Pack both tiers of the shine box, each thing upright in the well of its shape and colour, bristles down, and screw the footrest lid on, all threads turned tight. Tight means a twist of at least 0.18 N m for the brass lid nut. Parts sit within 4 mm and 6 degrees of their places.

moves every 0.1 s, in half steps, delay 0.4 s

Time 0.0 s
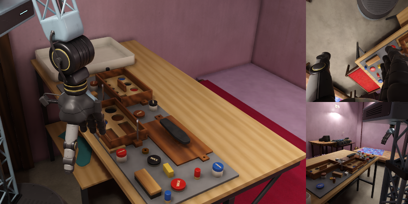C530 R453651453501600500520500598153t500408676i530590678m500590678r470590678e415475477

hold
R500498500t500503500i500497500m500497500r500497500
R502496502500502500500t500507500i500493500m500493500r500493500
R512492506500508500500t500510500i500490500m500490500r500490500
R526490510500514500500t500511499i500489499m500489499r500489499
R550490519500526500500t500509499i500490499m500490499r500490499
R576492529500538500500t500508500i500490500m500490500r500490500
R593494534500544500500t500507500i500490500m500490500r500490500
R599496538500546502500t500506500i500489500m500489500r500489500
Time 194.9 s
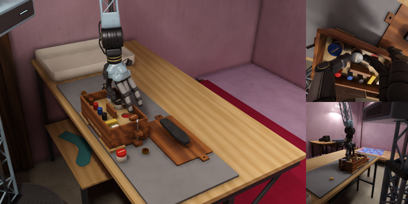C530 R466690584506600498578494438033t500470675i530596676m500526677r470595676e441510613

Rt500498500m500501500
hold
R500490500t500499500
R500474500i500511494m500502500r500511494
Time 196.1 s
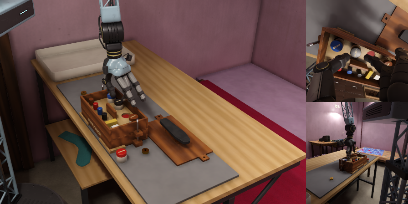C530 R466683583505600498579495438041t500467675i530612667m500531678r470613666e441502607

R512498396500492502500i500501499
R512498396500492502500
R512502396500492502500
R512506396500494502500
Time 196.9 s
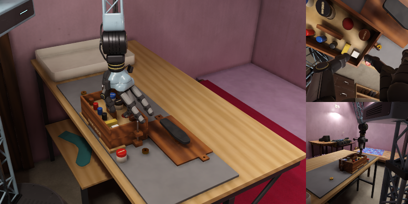C530 R471679541502600500585498448042t500466675i530624657m500531678r470625657e453503584

R505544464500496500500
R502538484e516538490
R500524494498498500500e508526500
Re502510502
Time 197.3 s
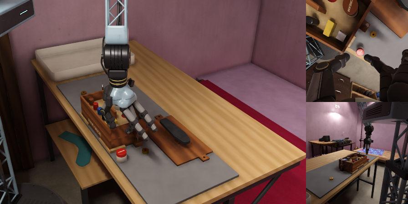C530 R474684520500600500588500453042t500466675i530624657m500531678r470625657e461511571

hold
hold
R500500500
hold
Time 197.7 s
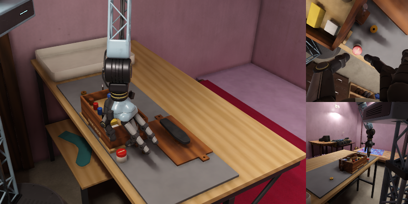C530 R474692515499600500589501455042t500466675i530624657m500531678r470625657e465520567

hold
hold
R502518500t500497500m500503500
R502538500
R500546498m500503500
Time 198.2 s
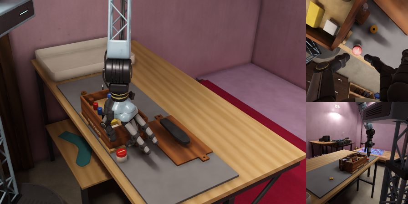C530 R474692515500600500590500455042t500466675i530624657m500531678r470625657e465520567

R500542500e512540496
R500532500e508534500
R500524500
R500514500
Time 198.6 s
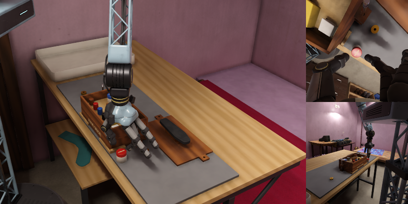C530 R475697515499600500590500455046t500464676i530624657m500534678r470625657e466523566

hold
hold
Rt500501500m500498500
Rt500505500m500495500
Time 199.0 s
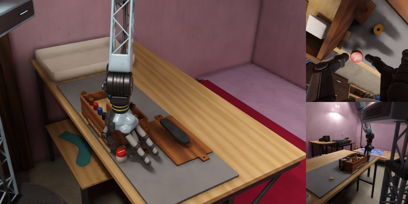C530 R475704515499600500590501456048t500464676i530624657m500535678r470625657e468531566

Rt500508500m500491500
Rm500494500
Rt500503500i500499501m500495499r500499501
Rt500505499i500495505m500490497r500496503
Rt500509497i500493506m500484494r500492507
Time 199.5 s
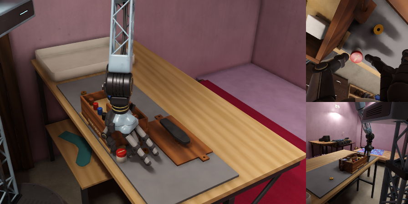C530 R475704515500600500590500455045t500465676i530624657m500533678r470625657e468531566

Rt500510497i500493506r500492507
R500494500t500512496i500492506m500484495r500492506
R500472500500500498500t500512497i500492506r500492506
R500444500i500492506r500492505
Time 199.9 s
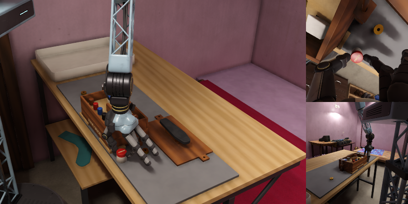C530 R475704515500600500590500455035t500470676i530624658m500527678r470623658e468531566

R498416504498502498500i500492505r500492505e476426514
R498400512498502496500i500492505m500483495r500493505e464408527
R498400526498502496500i500493504r500492504
R497412534498502496500i500493504r500495503
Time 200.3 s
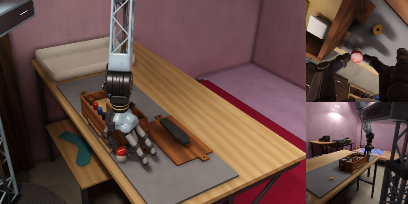C530 R475702515500600500590500455033t500470675i530614665m500526677r470613666e468529566

R499440540498500496500i500494503r500499500
R499468548498500498500i500495502r500497501
R499488570498500498500e475482554
R498498592496500498500i500496502r500496502e471488570
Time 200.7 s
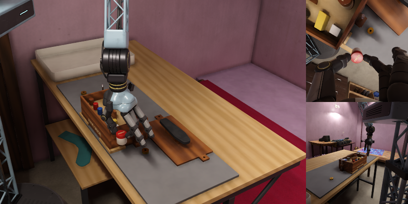C530 R475682518504600498589496454032t500471675i530605672m500526678r470605672e460509570

R496500608496502496500i500496502r500496502e465490575
R498500610498502494500
R498500610498500494500
R498502606498500496500
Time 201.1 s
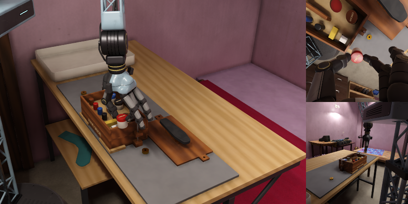C530 R475673529507600497589493454032t500471675i530598675m500526678r470600674e453499579

R498512590498500496500
R499522566498502496500
R499534542
R500540524500500496500
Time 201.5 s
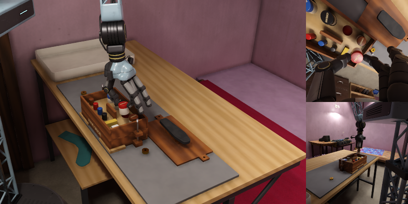C530 R474673553510599494588488453032t500471675i530595676m500526678r470596676e445497595

R500538510
R500530506
R500518498
hold
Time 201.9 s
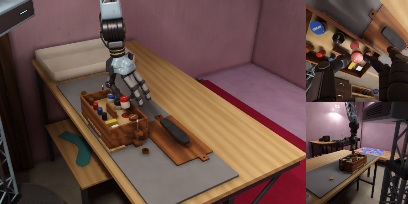C530 R474677569512599493587486453032t500471675i530595676m500526678r470596676e440501606

hold
hold
hold
hold
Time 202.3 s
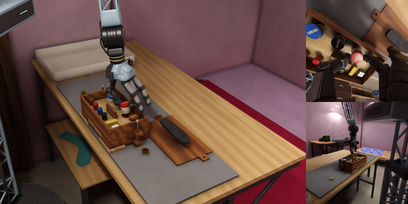C530 R474684570513599493587485453032t500471675i530595676m500526678r470596676e440510614

hold
R500506500
R500512500500500498500
R500516500
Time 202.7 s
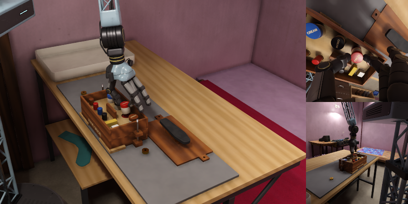C530 R474684570514599493587485453032t500471675i530595676m500526678r470596676e440510614

R500514500
R502514500
R500514498
R500508500
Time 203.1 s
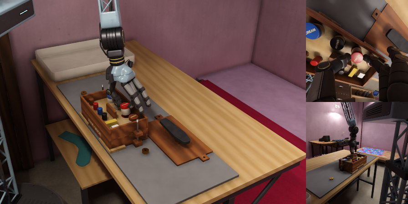C530 R474686570514599493587484453032t500471675i530595676m500526678r470596676e440512616

hold
hold
hold
hold
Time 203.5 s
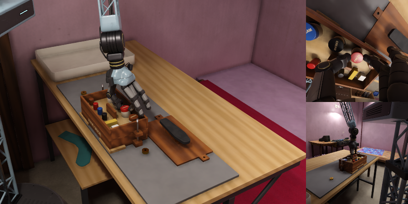C530 R474689570514599493587484453032t500471675i530595676m500526678r470596676e440516618

Rt500508498m500487497r500499500
Rt500503499m500496499
Rt500499500m500501500r500501500
Rr500501500
Rt500499500
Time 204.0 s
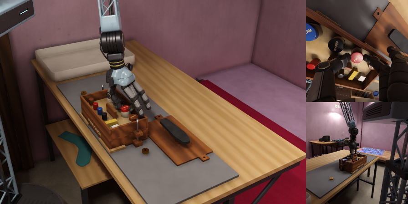C530 R474689570514599493587484453032t500471675i530595676m500526678r470596676e440516618

Rt500499500m500500499
Rt500497500m500502500
Rm500502500
hold
hold
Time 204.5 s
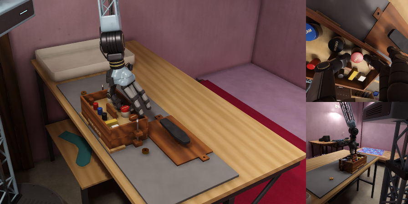C530 R474689570514599493587484453036t500469676i530595676m500529678r470596676e440516618

R500498500t500501500
R500484500t500501500
R500470498i500504498r500503498
R498460498502500504500t500499500i500516491r500515491e503448460
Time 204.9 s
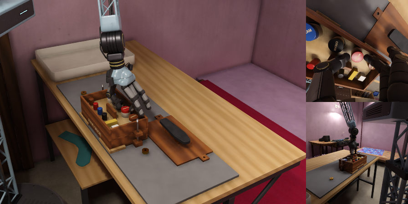C530 R474689570514599493587484453040t500467676i530595676m500530678r470596676e440516618

R498458498504500510500t500499500i500517491m500501500r500517490e513438438
R502458498506500512500i500516490r500516490e513440436
R502456500506500514500i500516489r500515490e505452452
R500454500506500514500i500513490r500512491e497456466
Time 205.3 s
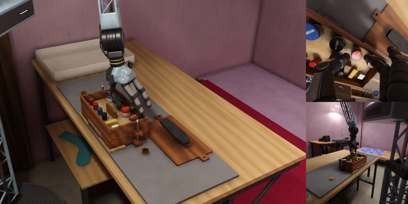C530 R474687570515599493587484453040t500467676i530595676m500530678r470596676e439513617

R500464498504500512500r500509493e498468474
R500484496i500504497e500486486
hold
hold
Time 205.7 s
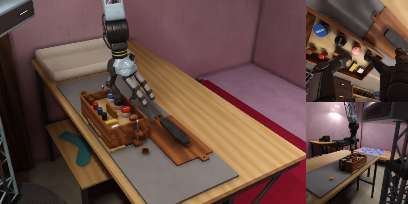C530 R474678570509600496587490452041t500467676i530612667m500531678r470613666e440500606

hold
hold
Rt500499500m500501500
Rt500491503i500496503m500509502r500496503
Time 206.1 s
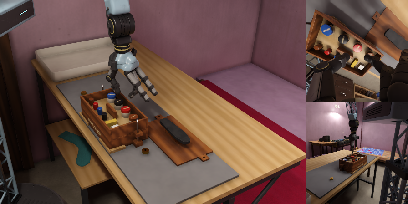C530 R474672570502600498588497452042t500467676i530623658m500531678r470624658e440496602

Rt500472506i500485511m500524504r500488509
Rt500454504i500474517m500546503r500476516
Rt500450498i500474516m500548499r500474516
Rt500465495i500479511m500532496r500478512
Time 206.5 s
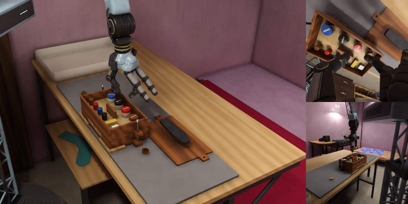C530 R474672570502600498588497452043t500466676i530624657m500532678r470624658e440496602

Rt500482495m500518495r500487506
Rt500489496
Ri500498501m500505499
R498498500t500498499i500497501m500499500r500497501
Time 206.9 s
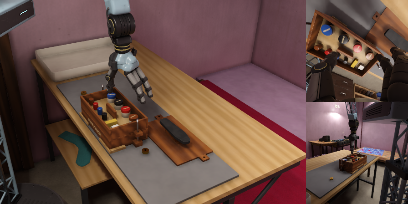C530 R474672570502600498588497452135t500422681i530599674m500579682r470600674e440496602

R498492500500488500500t500504499i500494500m500494500r500494500e496494498
R494488500500472500500t500509500i500491500m500490500r500491500e496488492
R488488500500460502500t500510500i500489500m500489500r500490500e498482486
R480488500500452502500t500510500i500489500m500489500r500490500e500480478
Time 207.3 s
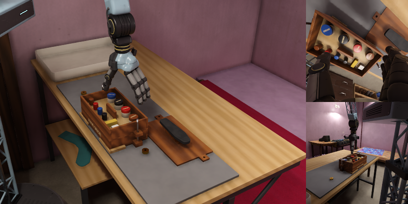C530 R474672570502600498588497452153t500408676i530591678m500590678r470591678e440496602

R472492502502440502500t500509500i500489500m500489500r500490500e503478468
R468496503500430502500t500507500i500489500m500489500r500489500
R466498503500428502500t500506500i500489500m500489500r500489500
R466500503502428502500t500506500i500489500m500489500r500489500
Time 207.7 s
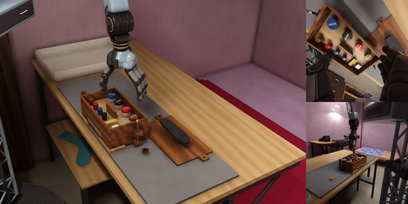C530 R472669570502600499597498474138t500417676i530579678m500579678r470580678e439493600

R472502500502442502500t500507500i500489500m500489500r500489500e513488452
R480502500500460502500t500508499i500489500m500489500r500489500e508496472
R488502502500478502500t500509499i500488500m500489500r500489500e506498484
R496502502500492500500t500510499i500488500m500489500r500488500e504500492
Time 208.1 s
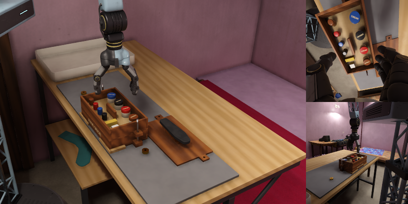C530 R465669571501600499596499526117t500426677i530566678m500565678r470567678e441488592

R498502498500498500500t500510500i500489500m500490500r500488500
Rt500510500i500495500m500495500r500495500
Rt500511500i500496500m500496500r500495500
Rt500511500
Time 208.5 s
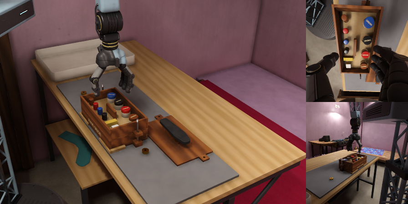C530 R462669571500600500586500551095t500434676i530553678m500552678r470554678e443486583

Rt500510500
Rt500502500i500498500m500497500r500497500
Rt500501500i500499500m500499500r500499500
Rt500502500
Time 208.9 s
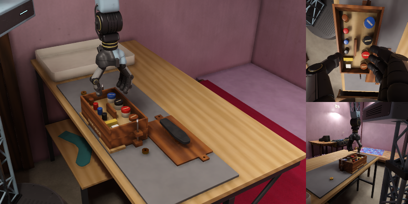C530 R461669571500600500586500552076t500446676i530545678m500545678r470546678e443486583

Rt500504500i500498500m500499500r500499500
R502498500t500502500i500501500m500501500r500501500
R504494498t500502500
R512492496i500501500
R526490492
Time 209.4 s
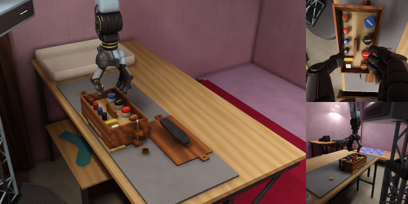C530 R461669571500600500586500551068t500452676i530543678m500543678r470543678e443486583

R552490483
R578492475e497524542
R590494470e507534536
R596496470e514538522
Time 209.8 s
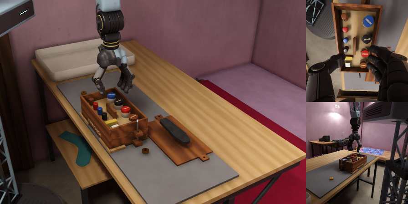C530 R463668570500600500586500551067t500454676i530544678m500544678r470544678e442486585

R597498468500498500500e520538512
R597500468e526542504
R597502468e530546495
R595506468e532548491
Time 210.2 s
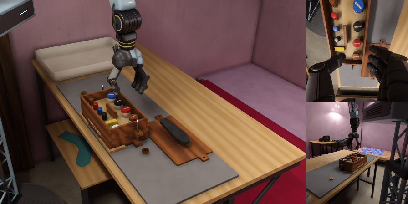C530 R478666566500600500586500551067t500454676i530544678m500544678r470544678e442491593

R594516470e536556485
R592530470e540564481
R580550473e542574477
R566566479e540578477
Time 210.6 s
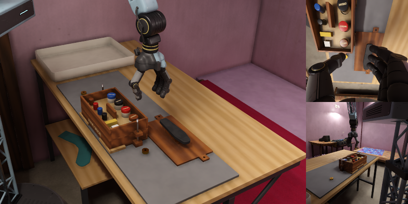C530 R502666558499600500585501552067t500454676i530544678m500544678r470544678e447500595

R544572485e534574479
R524570494
R510556498
R504540498
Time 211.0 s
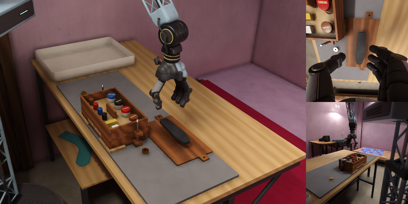C530 R521675552499600500585501552067t500454676i530544678m500544678r470544678e456515591

R500522500500498498500
R498508500
R498500500500500498500
hold
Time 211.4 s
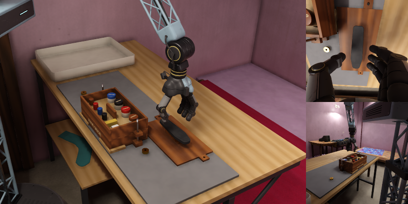C530 R526688551499600500585501552067t500454676i530544678m500544678r470544678e462530588

hold
hold
R502518500500502500500t500501500i500499500m500499500r500499500
R502538500
